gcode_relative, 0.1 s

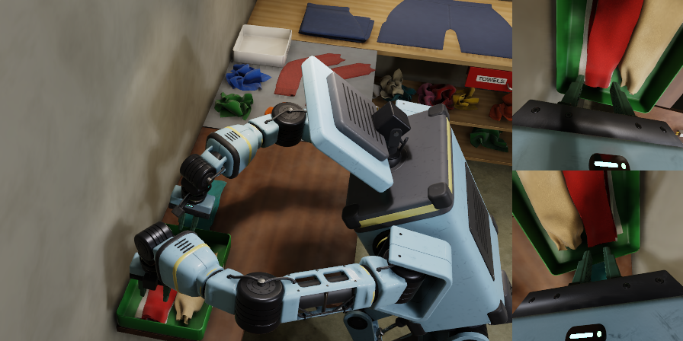R 626 55 103, 18 3 -98, 98 0 18, 22. L 646 278 84, 9 -2 -100, -100 -1 -9, 48. Base. Camera 231 1203 1387, 13 -73 -67, -98 -20 3

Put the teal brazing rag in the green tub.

T2 G91 G1 X-2.4 Y-1.1 Z4.9 A-0.1 B-0.3 C0.0 S48.5
